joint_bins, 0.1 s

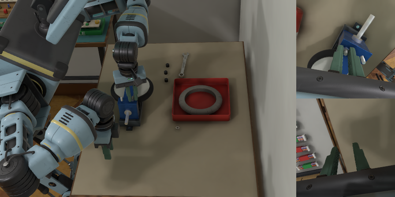R joints 138 79 -91 134 -77 99 -123, 359 -340 168, 0 0 -100, 1 100 0, 30. L joints 135 9 -96 106 -78 82 23, 396 -34 127, 0 0 -100, -96 -28 0, 12. Torso joints 342. Base. Camera 679 -1379 1322, -12 74 -66, 99 9 -9

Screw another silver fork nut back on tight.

128 128 128 128 128 128 128 69 125 128 131 128 126 131 85 0 128 128 128 128
